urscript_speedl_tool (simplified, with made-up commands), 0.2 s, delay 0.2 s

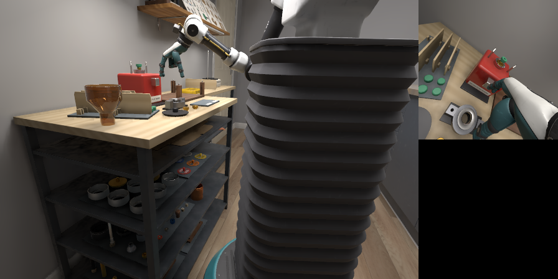R -169 32 1008, 0 100 0, -90 0 43, 94, tips 15 -8 124, 23 101 126, 6 101 125, -10 40 66, -21 39 60. Base. Camera 1025, 1 32 95, 100 -2 0

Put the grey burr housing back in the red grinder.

speedl(in_tool([0.002, -0.007, 0.157, 0.00, 0.00, -0.02]), a=5)
rq_move(6)
set_thumb([0.000, 0.000, 0.000])
set_index([0.000, 0.000, 0.000])
set_middle([0.000, 0.000, 0.000])
set_ring([0.000, 0.000, 0.000])
set_little([0.000, 0.000, 0.000])
set_base([0.000, 0.000, 0.00])
